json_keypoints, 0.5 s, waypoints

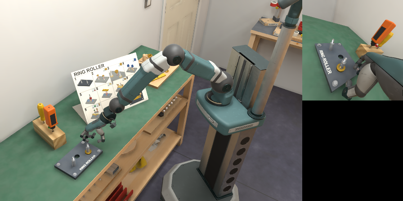R 730 -36 44, 9 22 -97, 92 -39 0, 25, tips 17 18 106, 17 74 108, 6 43 74. Base. Camera 912 993 1133, -33 -71 -62, -92 38 7
{"arm": {"points": [718.9, -62.6, 160.3, 709.0, -27.7, 43.7, 750.8, -45.3, 43.7], "thumb": [17.4, 18.4, 106.3], "index": [16.8, 74.3, 108.0], "middle": [6.3, 43.2, 74.1]}, "base": [0.0, 0.0, 0.000]}

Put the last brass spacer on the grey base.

{"arm": {"points": [574.8, -157.2, 214.7, 568.5, -124.4, 97.1, 607.2, -149.0, 97.1], "thumb": [17.3, 18.7, 106.3], "index": [16.8, 74.5, 108.1], "middle": [6.3, 43.7, 73.6]}}
